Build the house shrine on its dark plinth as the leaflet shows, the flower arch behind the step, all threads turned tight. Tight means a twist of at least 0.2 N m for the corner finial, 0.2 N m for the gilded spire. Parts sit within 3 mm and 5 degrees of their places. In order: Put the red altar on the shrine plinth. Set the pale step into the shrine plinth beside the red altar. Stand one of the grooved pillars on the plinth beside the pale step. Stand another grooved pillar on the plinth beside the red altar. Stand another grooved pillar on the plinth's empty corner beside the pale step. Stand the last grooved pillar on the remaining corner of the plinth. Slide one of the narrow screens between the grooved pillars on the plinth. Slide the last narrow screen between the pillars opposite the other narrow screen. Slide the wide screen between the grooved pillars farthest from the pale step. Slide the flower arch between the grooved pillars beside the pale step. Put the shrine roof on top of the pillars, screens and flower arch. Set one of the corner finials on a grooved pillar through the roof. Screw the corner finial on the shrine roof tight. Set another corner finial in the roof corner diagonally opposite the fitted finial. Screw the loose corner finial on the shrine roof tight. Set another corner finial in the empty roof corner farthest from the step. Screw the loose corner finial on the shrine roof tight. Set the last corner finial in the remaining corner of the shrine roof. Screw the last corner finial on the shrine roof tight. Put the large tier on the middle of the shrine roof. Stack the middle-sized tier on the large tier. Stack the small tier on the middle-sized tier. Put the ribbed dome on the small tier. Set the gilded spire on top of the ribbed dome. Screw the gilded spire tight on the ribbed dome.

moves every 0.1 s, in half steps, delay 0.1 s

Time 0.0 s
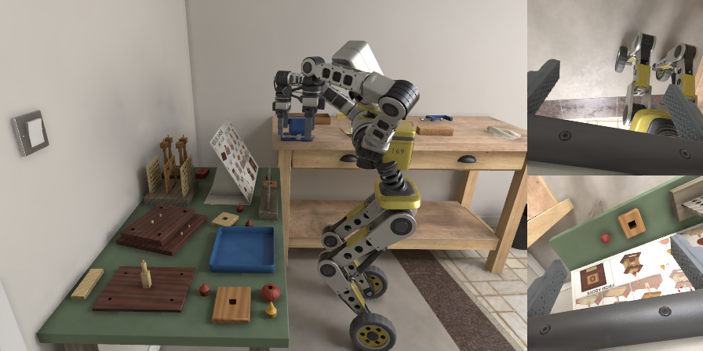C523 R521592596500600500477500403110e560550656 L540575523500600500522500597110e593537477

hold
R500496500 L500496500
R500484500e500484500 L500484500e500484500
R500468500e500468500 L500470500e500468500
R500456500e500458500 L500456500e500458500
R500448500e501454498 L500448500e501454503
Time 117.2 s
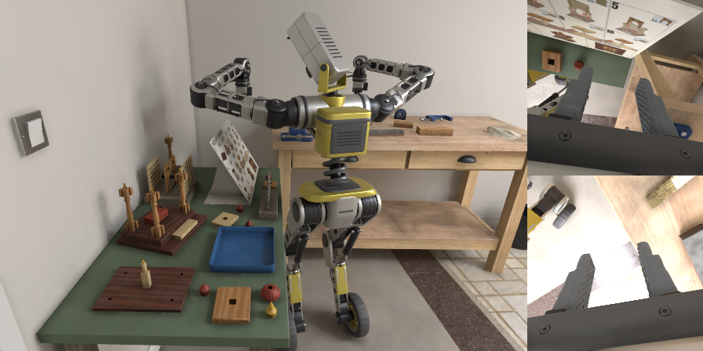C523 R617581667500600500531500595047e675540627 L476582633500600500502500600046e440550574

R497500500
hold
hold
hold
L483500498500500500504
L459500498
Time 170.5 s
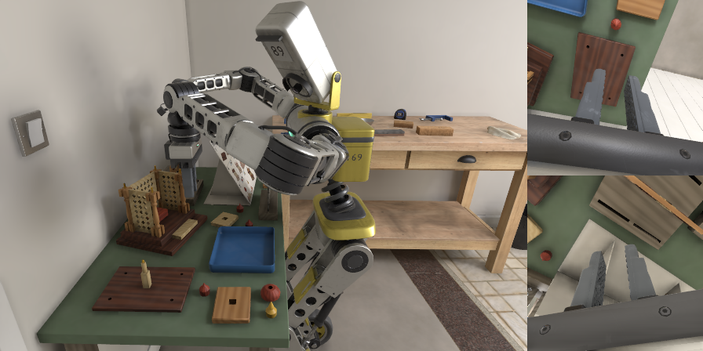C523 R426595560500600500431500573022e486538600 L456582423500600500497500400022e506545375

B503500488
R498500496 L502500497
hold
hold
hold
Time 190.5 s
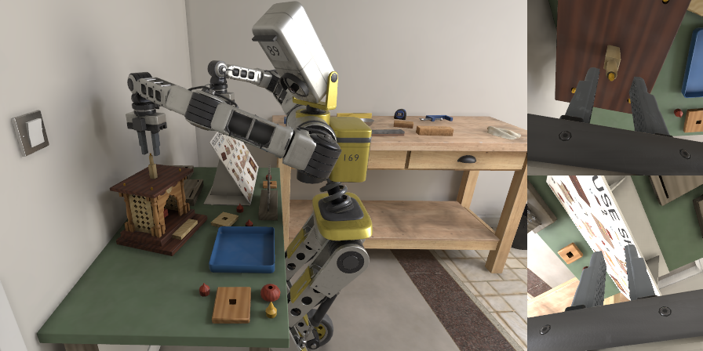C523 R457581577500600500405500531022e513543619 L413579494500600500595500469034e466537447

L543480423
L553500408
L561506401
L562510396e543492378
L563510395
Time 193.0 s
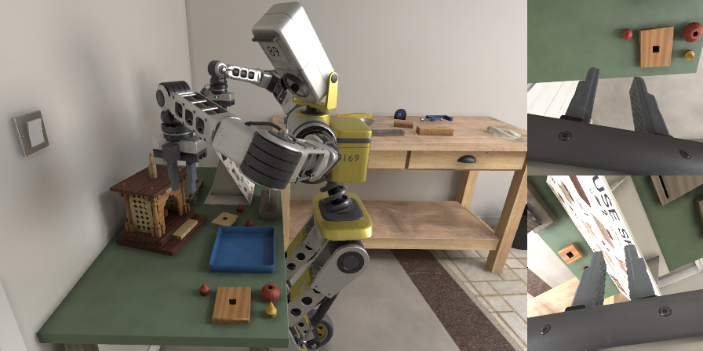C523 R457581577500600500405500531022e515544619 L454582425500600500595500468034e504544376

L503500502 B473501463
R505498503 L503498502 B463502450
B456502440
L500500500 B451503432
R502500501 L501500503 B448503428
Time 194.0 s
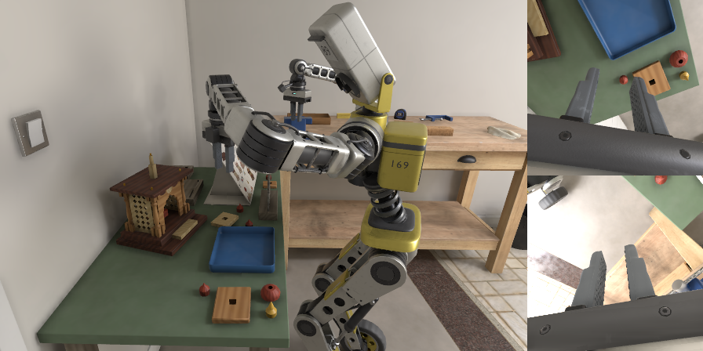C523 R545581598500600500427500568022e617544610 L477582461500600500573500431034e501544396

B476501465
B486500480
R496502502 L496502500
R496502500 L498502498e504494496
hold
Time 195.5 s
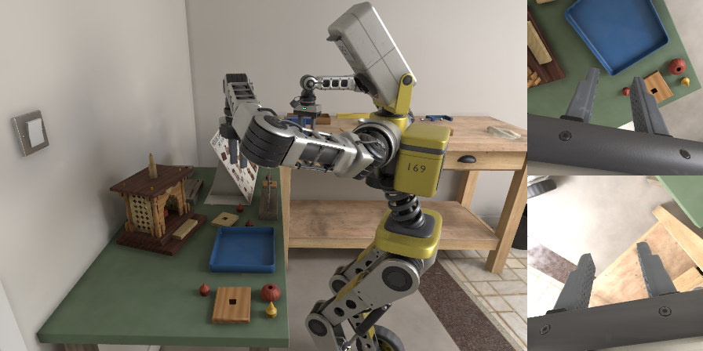C523 R543601602500600500415500553046e612545607 L483582467500600500566500425034e502543399

R418584522500464502500
R418586522502466502500
R418586522502466502500
R418584520500464502500
R422580521500466502500
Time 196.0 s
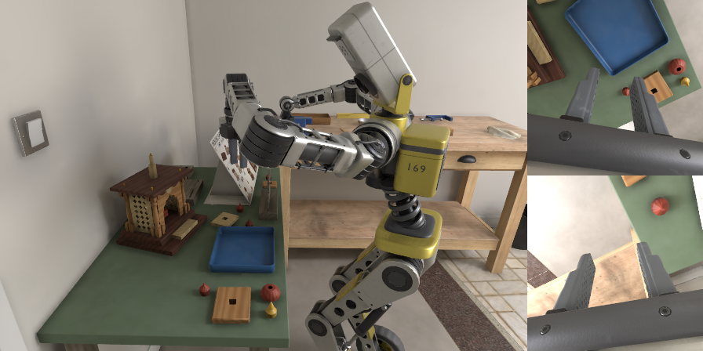C523 R521624608500600500403500523046e589555603 L483582467500600500566500425034e502543399

R430572520502470502500
R447554513502478502500
R465534509502486502500
R484514504
R494502501500498500500
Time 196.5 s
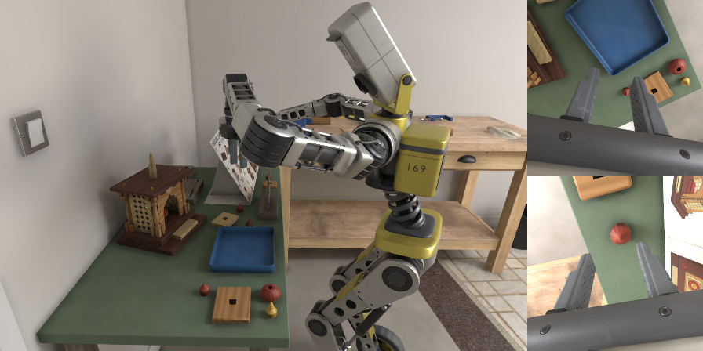C523 R507639611500600500400500502046e575565597 L483582467500600500566500425034e502543399

hold
R500500500
R500504500
R500514500
R498530498
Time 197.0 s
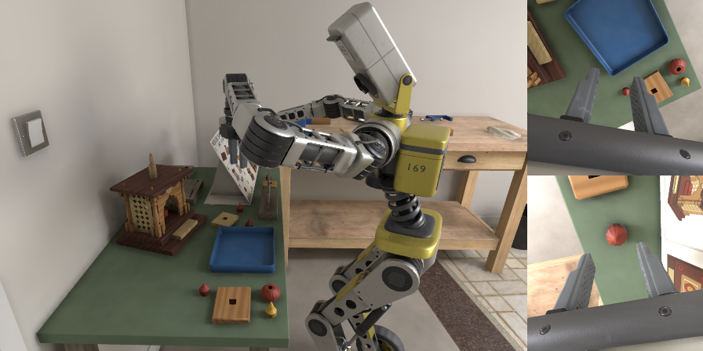C523 R507639612500600500400500501046e574566596 L483582467500600500566500425034e502543399

R498550496
R498562496
R500556500
R500540500
R500520498
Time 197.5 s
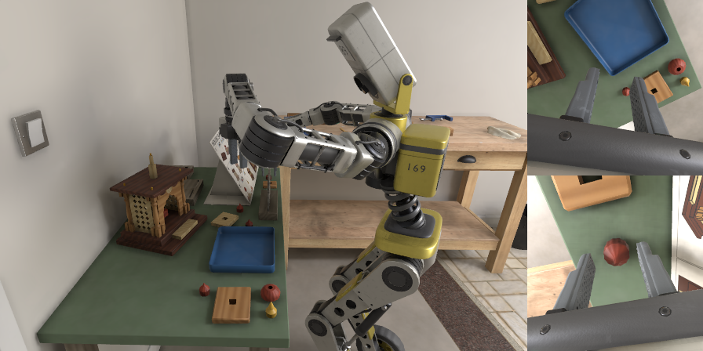C523 R507653611500600500400500502046e572574593 L483582467500600500566500425034e502543399

R500506500
hold
hold
R500500500500500500460
R500500500500500500460
R500500500500500500463
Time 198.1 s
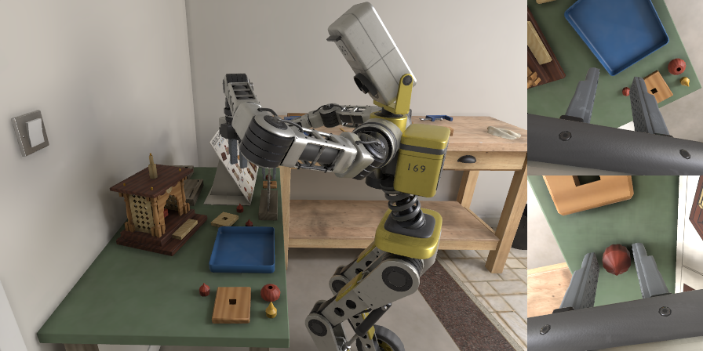C523 R506654611500600500400500501026e572574593 L483582467500600500566500425034e502543399

hold
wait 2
R500484500
R500462500
R500428500e511452513
R500400500e517434512
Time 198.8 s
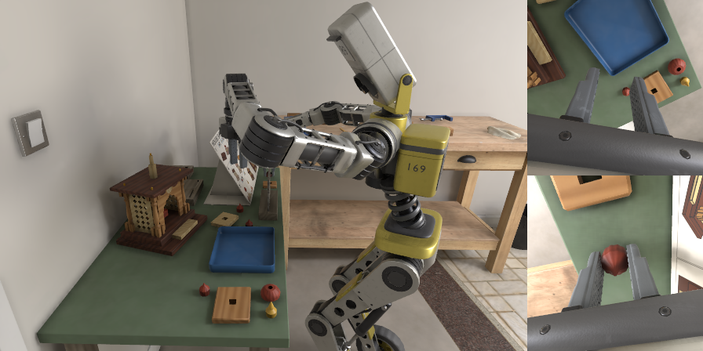C523 R506646611500600500400500501026e573569595 L483582467500600500566500425034e502543399

R500382502500500500500e517436512
R500376500e518438506
R500374500
R500374500
R500374500
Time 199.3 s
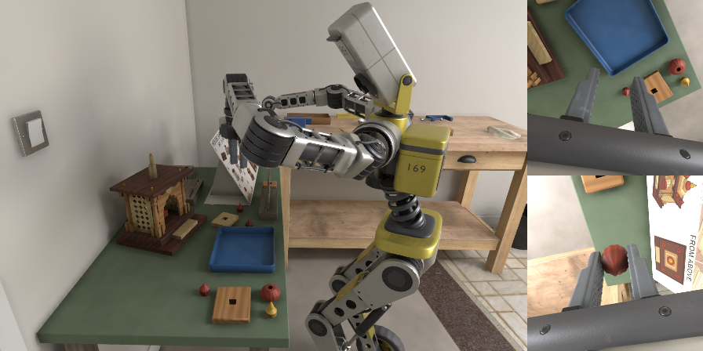C523 R506613611500600500400500501026e577552596 L483582467500600500566500425034e502543399

R500376500
R500380500
R500390498
R500418498
R500450500
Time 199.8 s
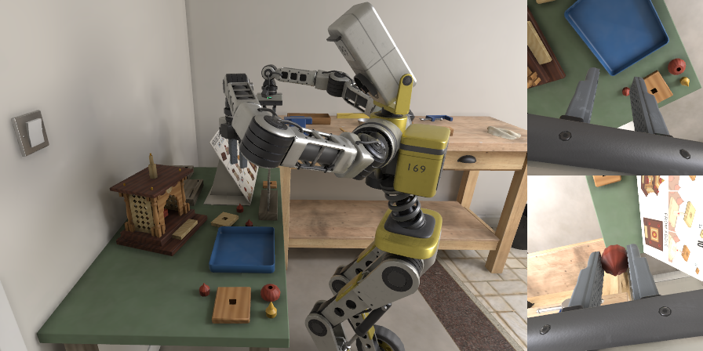C523 R507583611500600500400500501026e575541591 L483582467500600500566500425034e502543399

R498478502
hold
R500500500
hold
B501500501
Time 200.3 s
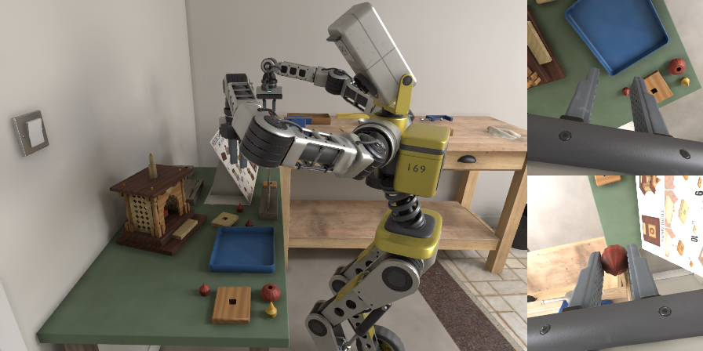C523 R507580611500600500400500501026e574540590 L483582467500600500566500425034e502543399

B506500508
B516500520
R496502500 L498502500 B527501535
L496502500 B537502548
R494502497 B544503559
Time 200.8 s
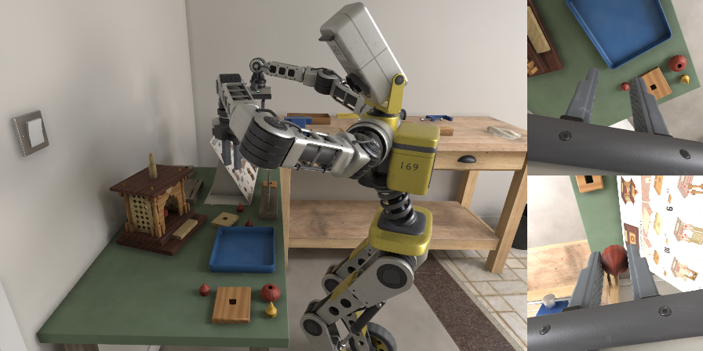C523 R485580606500600500400500492026e555540592 L476582460500600500573500432034e501543395

L498500498 B550503567
B554503572
B555503574
B554504572
B550504568
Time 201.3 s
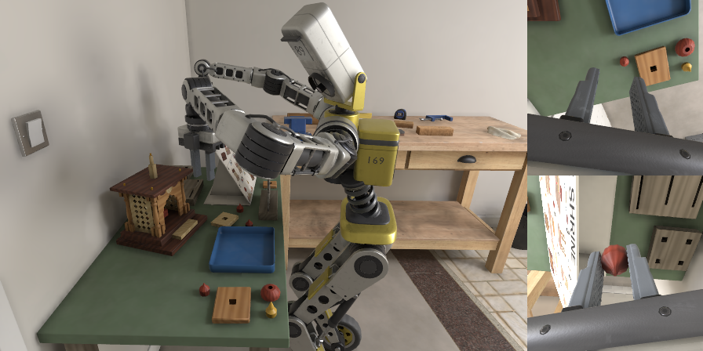C523 R435581586500600500405500468026e512540589 L461582442500600500587500451034e501544386

B545503560
B537502549
B527501537
R503498502 L502500501 B516500523
B506500509
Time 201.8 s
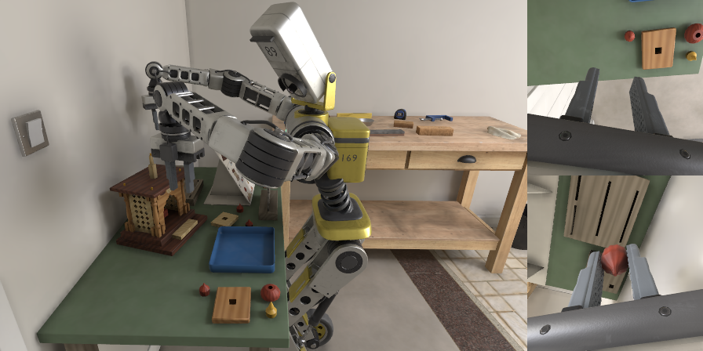C523 R400581561500600500413500451026e471540577 L452582425500600500595500469034e503544377

R504498505 L502498504
hold
L500500500
hold
hold
hold
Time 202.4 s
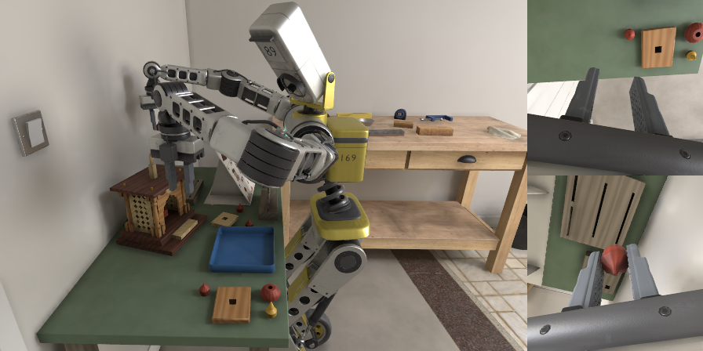C523 R400580561500600500413500451026e469540577 L452582425500600500595500469034e503543376

R502502484500486500500
R504506464500468500500
R508512434500440500500
R509516408500418500500
R511516392500404500500
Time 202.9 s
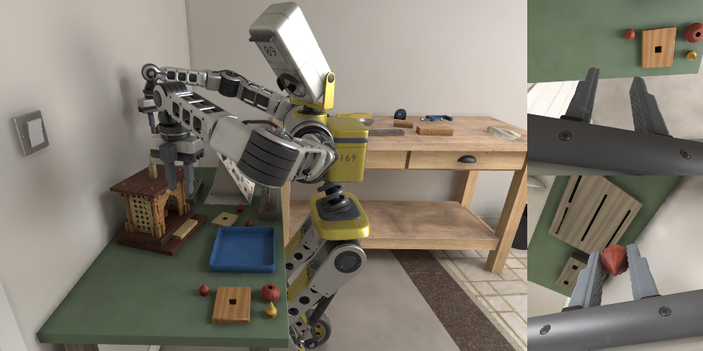C523 R401583548500600500440500420026e467540574 L452582425500600500595500469034e503543376

R513518386500398500500
R512520391498400499500
R512522401498410499500
R508530434500440500500
R503534468500470500500
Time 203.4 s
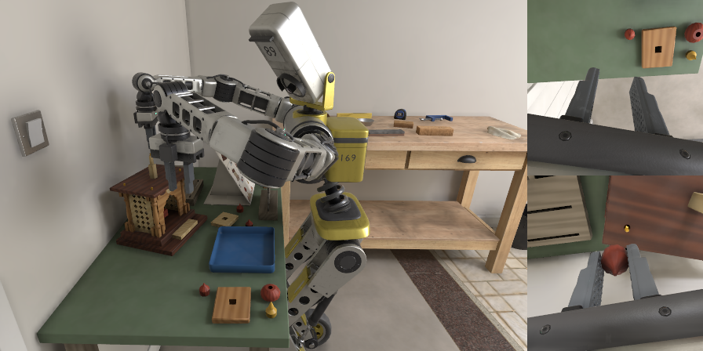C523 R404588523500600500514500401026e464543563 L452582425500600500595500469034e503543376

R501522491
R500508497499498502500
R500500500
R500498500500500500500
hold
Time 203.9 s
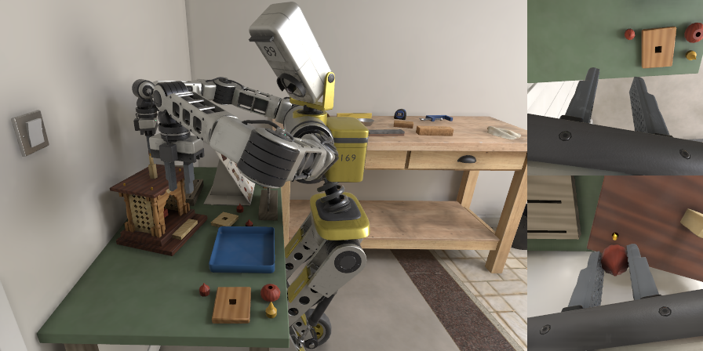C523 R404592521500600500522500402026e463545562 L452582425500600500595500469034e503543376

R500500500
hold
hold
R502500501
R500502503
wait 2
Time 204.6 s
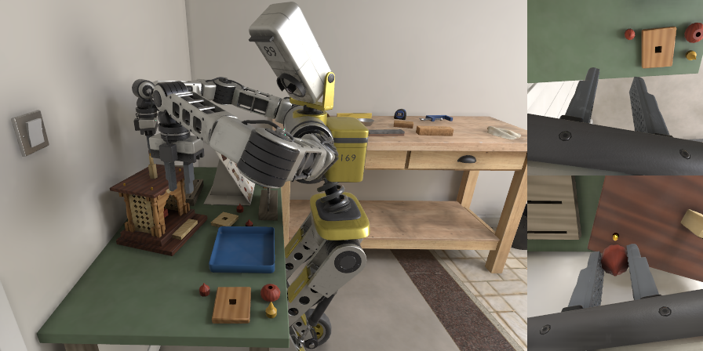C523 R404592521500600500522500402026e463545562 L452582425500600500595500469034e503543376

hold
R503510500
R503524500
R504540501
R504546501e499512512
R503540500
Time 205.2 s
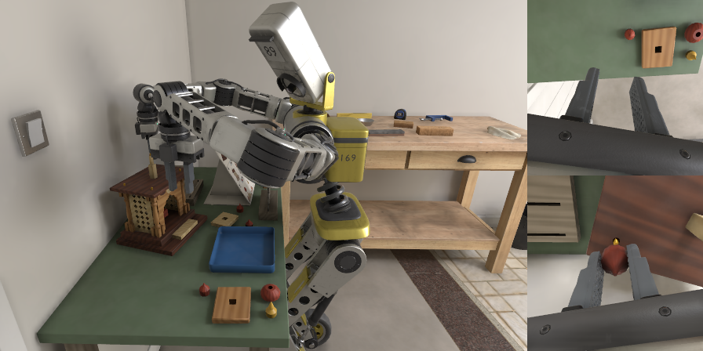C523 R405598521500600500522500402026e462547564 L452582425500600500595500469034e503544376

R500526500
R500514500
hold
hold
R500502500
R499498502
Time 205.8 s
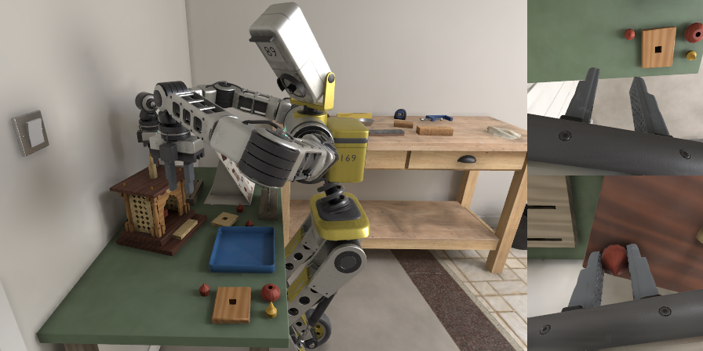C523 R405602521500600500522500402026e462548565 L453582425500600500595500469034e503544376

R497496500
R497498500
R498504499
R498510499
R500508500
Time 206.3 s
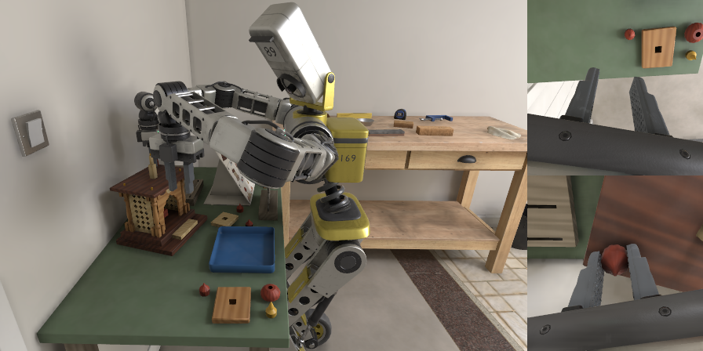C523 R404602521500600500522500402026e462549564 L452582425500600500595500469034e503544376

hold
hold
R500502500500508500504
R499502502502550501500
R499502502502594501500
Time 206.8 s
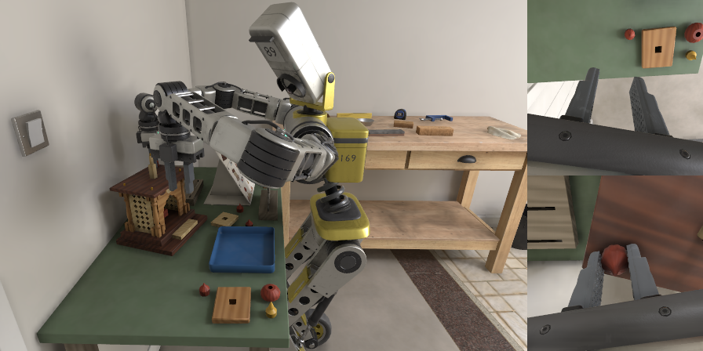C523 R404603521500600500507500400026e462549564 L452582425500600500595500469034e503544376

R500502503500616500500
R500502503500620500500
R500502503501620498500
R500502503503620500500e502486494
R502502501503620500500
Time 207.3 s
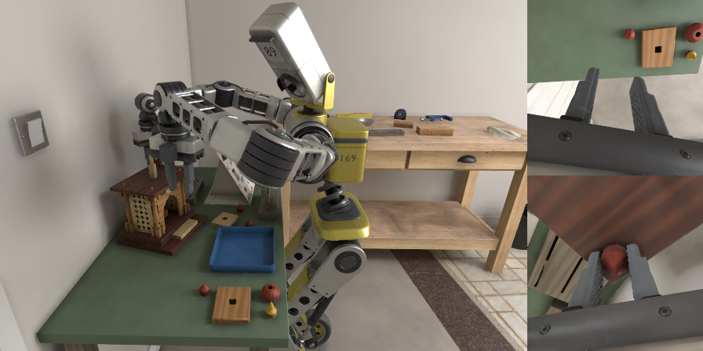C523 R404603521500600499421500439026e462548564 L452582425500600500595500469034e503544376

R502502501501620498500
R502502501500622500500
R502502501501622498500
R502502501501620498500e505486494
R503502500500620500500
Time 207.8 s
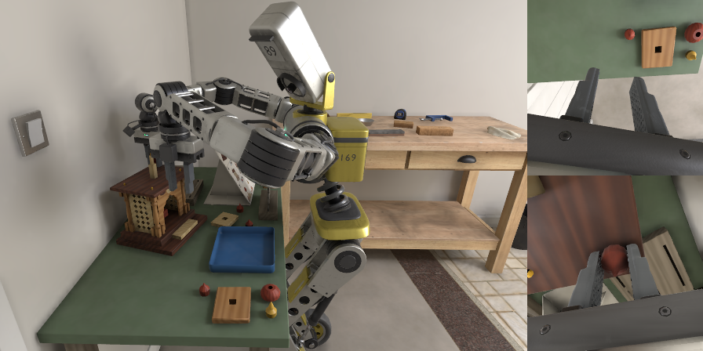C523 R405603521500600500416500554026e463544563 L452582425500600500595500469034e503543376

R503502500500620500500
R500502500501620498500
R500502500501620498500
R501502498502622501500
R501502498502622501500e505482489
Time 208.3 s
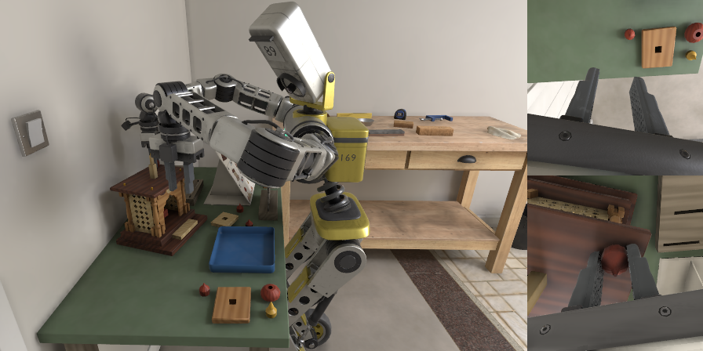C523 R405603521500600499500501600026e464542562 L452582425500600500595500469034e503543376

R498502499503620500500
R498502499501620498500
R500502500501620498500e501496496
R500502500503620500500
R500502500501620498500e500502497
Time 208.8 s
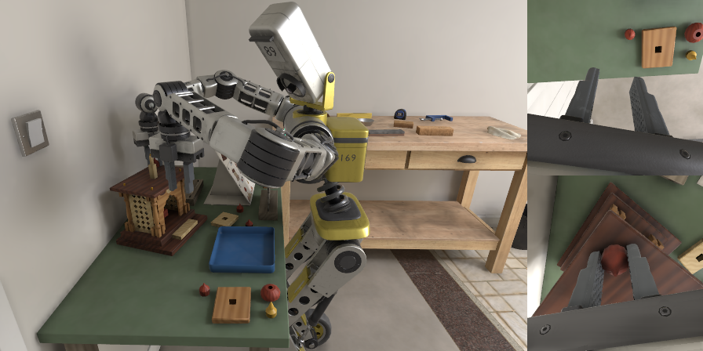C523 R405603520500600499590501544026e465538560 L452582425500600500595500469034e503543376

R500502500500620500500
R500502500500614500500
R500502500501572498500
R500502500501526498500
R500502500
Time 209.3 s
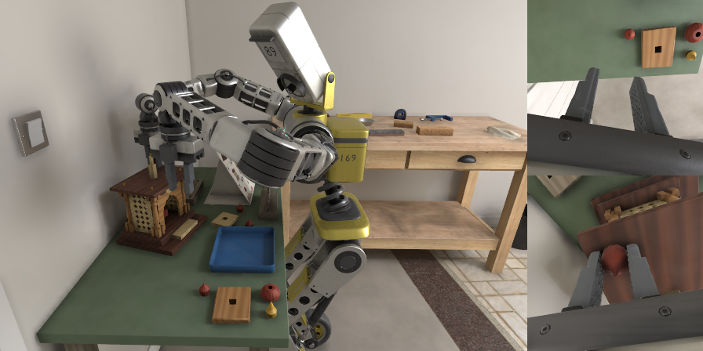C523 R405603520500600500591500459026e465537559 L452582425500600500595500469034e503544376

R500502500500500500500
hold
R500502500500492500510
R500502500500450500508
R500500500500404500500
R500498500500384500500
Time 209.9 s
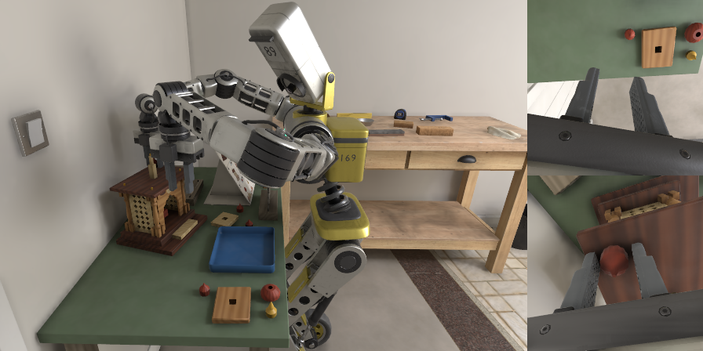C523 R405603520500600500598500482034e465539560 L452582425500600500595500469034e503544376

R500500500500380500500
R500500500500380500500
R500500500500380500500
R500500500500380500500
R500500500500380500500
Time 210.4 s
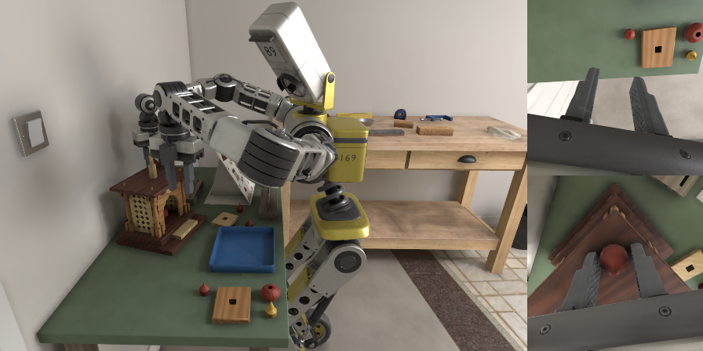C523 R405603521500600500560500580034e464542562 L452582425500600500595500469034e503543376

R500500500500380500500
R500500500500380500500
R500500500500378500500
R500500500500378500500
R500500500500380500500
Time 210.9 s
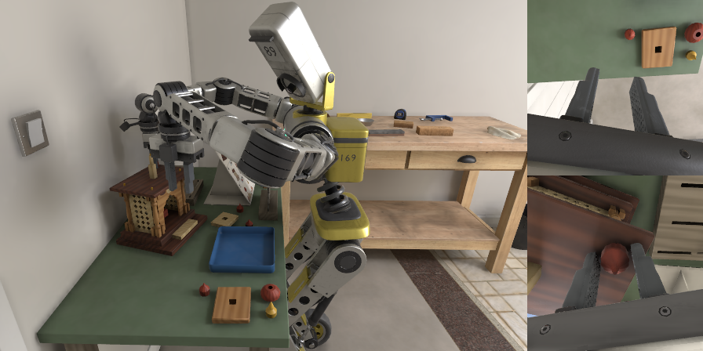C523 R405603521500600500454500589034e463546564 L452582425500600500595500469034e503544376

R499500502500380500500
R500500500501380498500e500506500
R500500500501380498500
R501500498498380499500
R500500500498380499500
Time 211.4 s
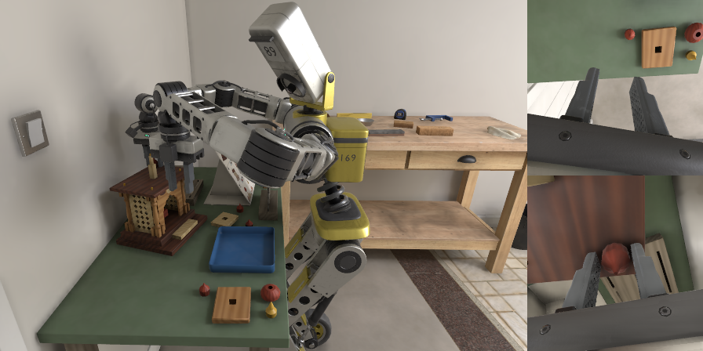C523 R405603521500600501400500509034e462548564 L452582425500600500595500469034e503544376

R499500502500380500500
R500500500500380500500
R502500501500378500500e499500502
R500500500500378500500
R500498500500380500500
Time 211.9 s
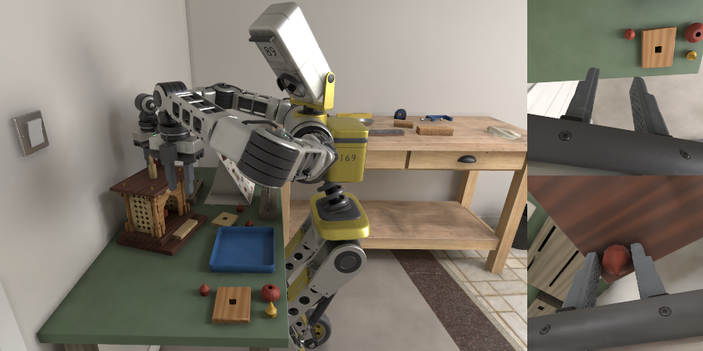C523 R405603521500600500448500414034e462550565 L452582425500600500595500469034e503543376

R500500500500396500487
R500500500500478500500
R500502500500568500500
R500502500500612500500
R499502502500622500493
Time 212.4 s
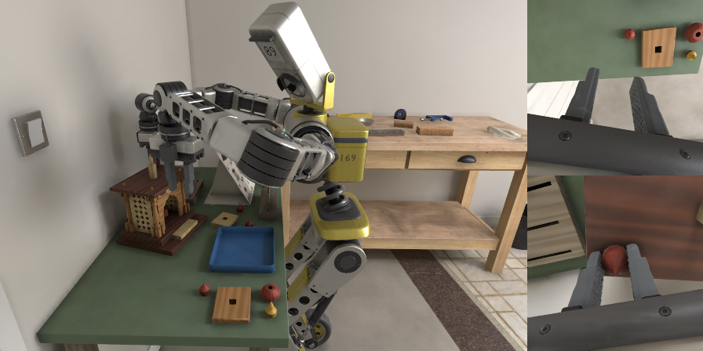C523 R405603521500600500487500401026e462550565 L452582425500600500595500469034e503543376

R499502502500622500500
R499502502500620500500e502488497
R500502500500620500500
R502502501502620501500
R502502501503620500500
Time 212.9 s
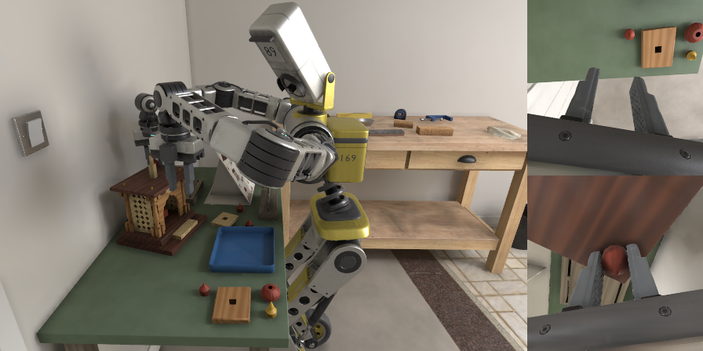C523 R405603521500600500402500479026e462548564 L452582425500600500595500469034e503544376

R499502502501622498500
R500502500500622500500
R502502501500620500500
R502502501500620500504e502486497
R500502500500620500500
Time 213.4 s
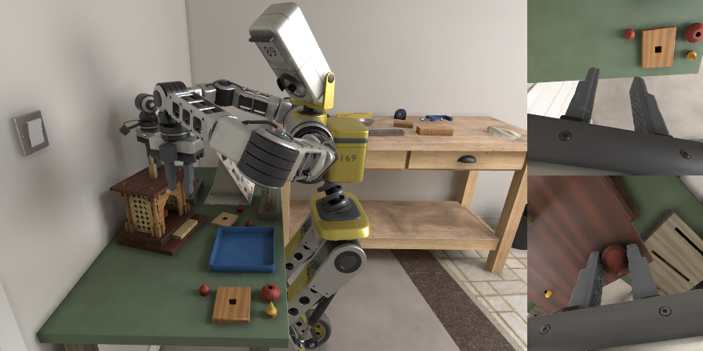C523 R405603521500600500438500579026e463545564 L452582425500600500595500469034e503544376

R500502500503620500500
R500502500503620500500
R500502500502622501500
R499502502502622501500
R499502502500620500500
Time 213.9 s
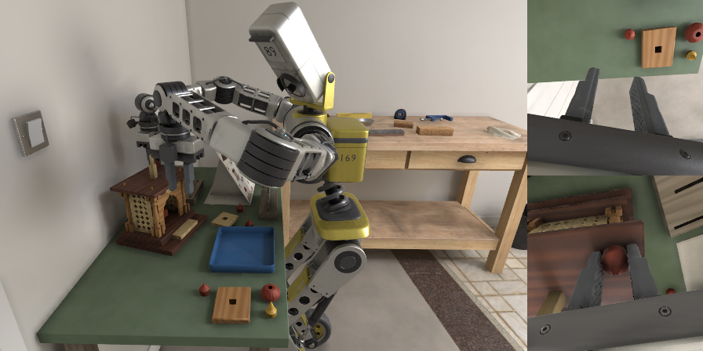C523 R405603521500600500533500594026e463543563 L452582425500600500595500469034e503544376

R500502500501620498500e506486492
R500502500501620498500
R502500501503620500500
R502500501501620498500
R500500500500612500500
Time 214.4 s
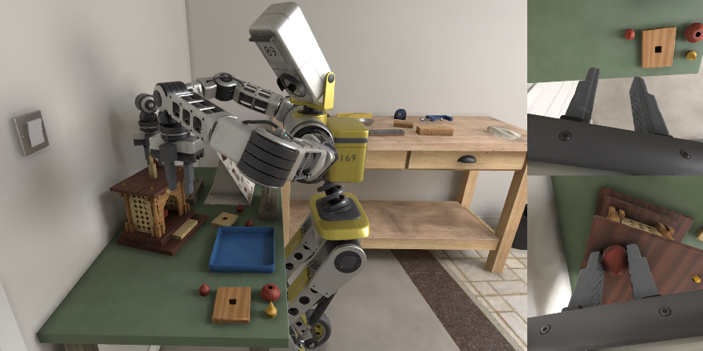C523 R405603521500600500599500512026e464540561 L452582425500600500595500469034e503543376

R500500500500572500500
hold
R500500500500504500500
hold
R500500500500492500510
